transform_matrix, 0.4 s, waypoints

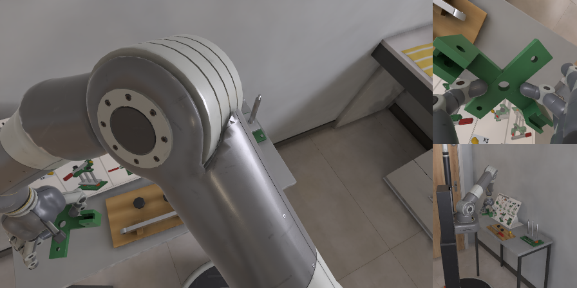R 322 511 116, -2 2 -100, -73 68 3, 48, tips 0 -39 163, 30 95 176, 0 33 163, -30 95 176. Base. Camera 169 170 804, 49 -8 -87, -4 -100 7
matrix: -0.685 -0.728 -0.024 0.322 -0.728 0.685 0.018 0.511 0.004 0.030 -1.000 0.116; gripper: 0.048; thumb: 0.000 -0.039 0.163; index: 0.030 0.095 0.176; middle: 0.000 0.033 0.163; ring: -0.030 0.095 0.176
base: 0.000 0.000 0.000

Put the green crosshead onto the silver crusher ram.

matrix: -0.951 -0.309 -0.030 0.366 -0.310 0.951 0.007 0.447 0.026 0.016 -1.000 0.169; gripper: 0.033; thumb: 0.000 -0.023 0.157; index: 0.030 0.096 0.176; middle: 0.000 0.012 0.152
